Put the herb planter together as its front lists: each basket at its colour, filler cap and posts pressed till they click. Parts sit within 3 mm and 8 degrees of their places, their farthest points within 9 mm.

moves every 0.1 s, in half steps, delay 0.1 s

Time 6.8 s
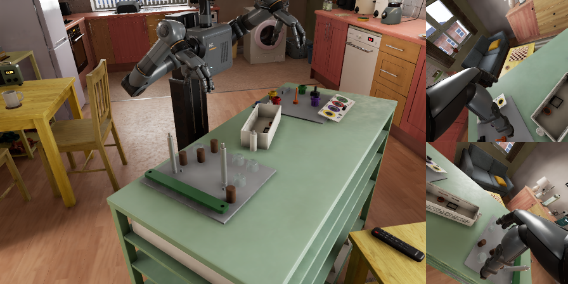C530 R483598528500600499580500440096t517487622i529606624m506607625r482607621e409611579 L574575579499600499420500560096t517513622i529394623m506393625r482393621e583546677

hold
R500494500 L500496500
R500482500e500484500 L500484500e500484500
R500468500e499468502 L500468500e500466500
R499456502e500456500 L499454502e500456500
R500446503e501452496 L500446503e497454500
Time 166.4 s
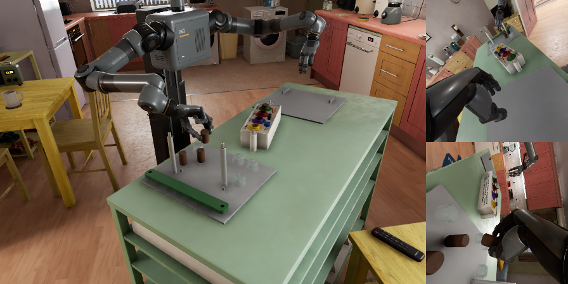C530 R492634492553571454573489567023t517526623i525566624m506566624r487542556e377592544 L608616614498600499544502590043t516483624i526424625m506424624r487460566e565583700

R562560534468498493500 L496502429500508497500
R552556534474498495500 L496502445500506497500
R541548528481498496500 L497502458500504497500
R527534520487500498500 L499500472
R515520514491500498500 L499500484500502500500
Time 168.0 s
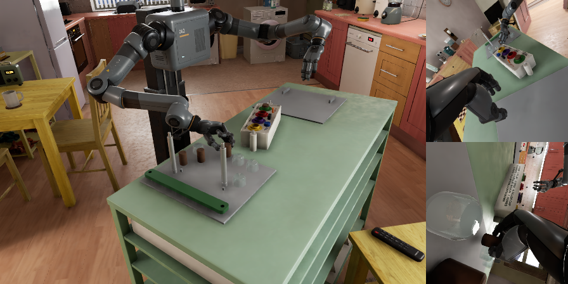C530 R506653499556556440571504570023t517526623i525566624m506566624r487542556e384604546 L607617599500600499549501587043t516483624i526424625m506424624r487460566e569585687

Rt500502500i500499500m500499500r500501500
Rt500499500i500501500m500501500r500499500
Rt500499500m500501500r500499500
Rt500498500i500502500m500502500
Rt500498500i500503500m500503500
Rt500495500i501506500m500506500r500500502
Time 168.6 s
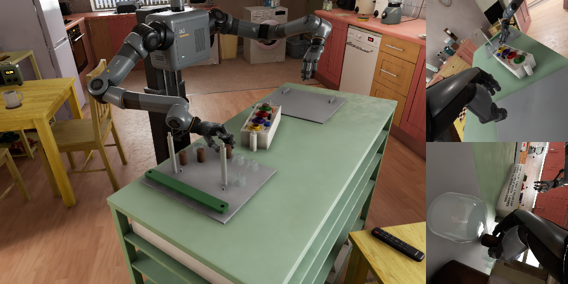C530 R506654499556556440571504570028t517524624i525568625m506568625r487542556e384604546 L607617599500600499549501587043t516483624i526424625m506424624r487460566e569585687

Rt500495500i501506500m500506500r500499505
Rt500496500r500499507
Ri500503500r500498506
Rm500501500r500499505
hold
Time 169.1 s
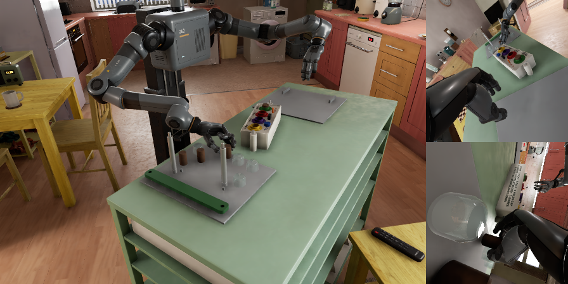C530 R506654499556556440571504570040t517519624i526575625m506575625r487540564e384604546 L607617599500600499549501587043t516483624i526424625m506424624r487460566e569585687

hold
Rr500500501
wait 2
R500492500
R500480500t500499500m500501500
R500464500
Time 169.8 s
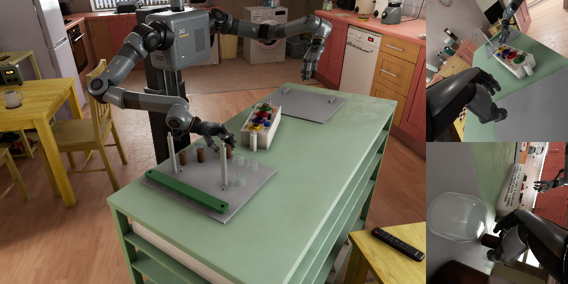C530 R506652499556556440571504570041t517518624i526576625m506576625r487540566e384604546 L607617599500600499549501587043t516483624i526424625m506424624r487460566e569585687

R501454498
R500452497504500505500
R501454498508502509500
R501470498516502515500e512486477
R502486497524502521500
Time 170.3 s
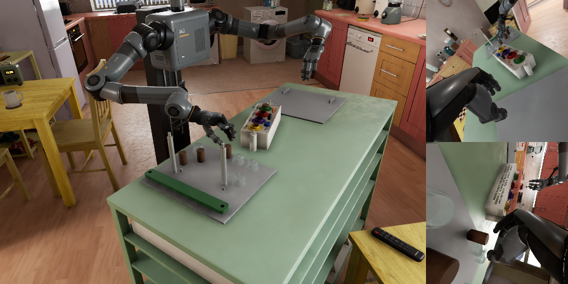C530 R506641499553562442572504569042t517518624i526576625m506576625r487540566e384599542 L607617599500600499549501587043t516483624i526424625m506424624r487460566e569585687

R506494495526502525500
R506496495528502526500
R504498495528502526500
R504496498528504526500
R505496496526504525500
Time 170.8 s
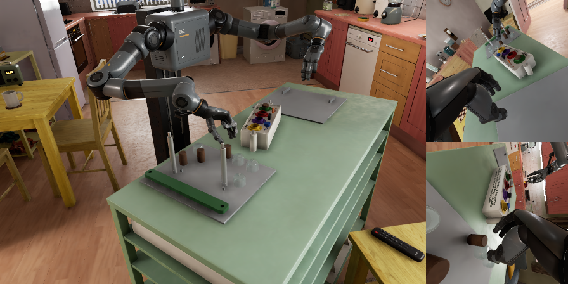C530 R507640498534585459573503568042t517518624i526576625m506576625r487540566e394594531 L607617599500600499549501587043t516483624i526424625m506424624r487460566e569585687

R505498494528502523500
R505500494529502524500
R506498495529502524500
R506498495526504525500
R504500495525504524500
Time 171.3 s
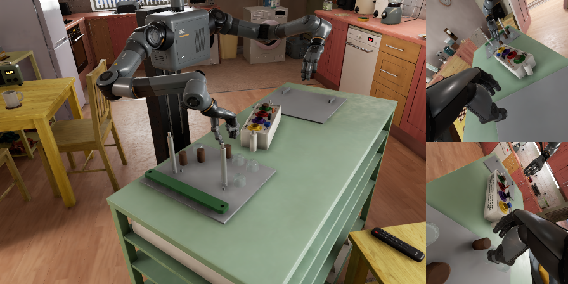C530 R507640497512598484575502566042t517518624i526576625m506576625r487540566e407593524 L607617599500600499549501587043t516483624i526424625m506424624r487460566e569585687

R502502497521502518500
R502504497516502515500
R501512498
R500518500503500502500
R500512500
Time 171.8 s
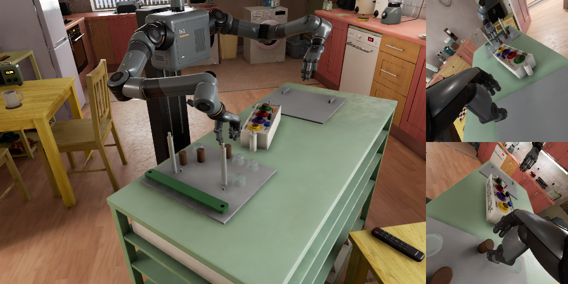C530 R507642497498600499576502565042t517518624i526576625m506576625r487540566e415594522 L607617599500600499549501587043t516483624i526424625m506424624r487460566e569585687

hold
hold
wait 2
R500504500
R498510499t500503500i500497500m500497500
R497516500i500499500m500498500
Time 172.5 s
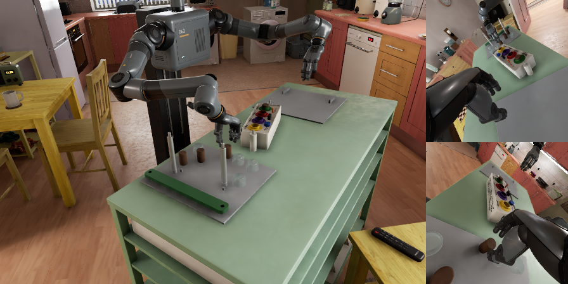C530 R508644497499600499576502565042t517518624i526576625m506576625r487540566e415594522 L607617599500600499549501587043t516483624i526424625m506424624r487460566e569585687

R497520500500502497500t501507499i500497500m500497499r500501498
R500518500t500504500i500496500m500496500r500501500
R500512500500500500500t500504500i500495500m500495500r500500501
R500506500i500495500m500496500
Rt500503500i500495500m500495500
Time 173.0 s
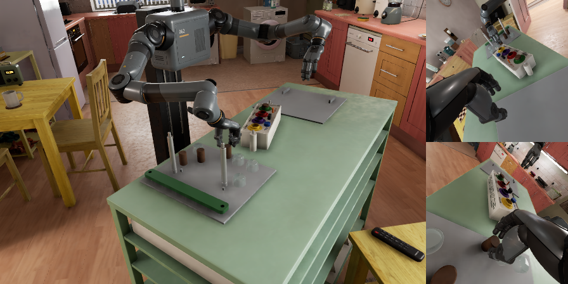C530 R507648497499600499576501564028t517524623i526569625m506570624r487540567e415596523 L607617599500600499549501587043t516483624i526424625m506424624r487460566e569585687

Rt500503500i500495500m500495500
Rt500504500i500495500m500495500
Rt500499500i500501500m500495500
Rt500501500i500499500m500499500
Rt501506499i500497499m500499499r500500499
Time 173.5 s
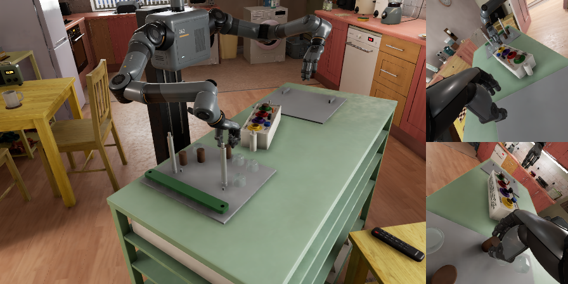C530 R507648497499600499576501564024t517524624i525567625m506564625r487540567e415596523 L607617599500600499549501587043t516483624i526424625m506424624r487460566e569585687

Rt501510498i500495499m500498499r500500497
R500498500t501508498
R500490500m500497499r500500497
R500476500r500500497
R502458501r500500497
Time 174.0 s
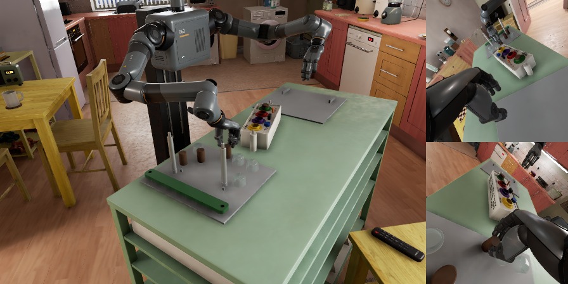C530 R507646497499600499576501564022t517526623i525566625m506565625r487540563e415595523 L607617599500600499549501587043t516483624i526424625m506424624r487460566e569585687

R505440506t500507499r500500497
R513422520t500508499i500495499r500500497
R525414536
R538426556t501508498r500501498
R549446574r500501498
